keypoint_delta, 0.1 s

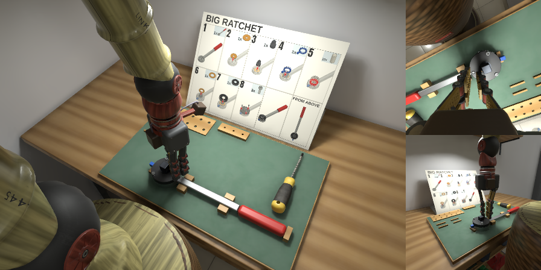R -100 588 407, 0 100 -1, -59 0 81, 13. Camera 654, -4 75 66, 100 6 0

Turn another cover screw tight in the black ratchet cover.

R498502500510501502492501498
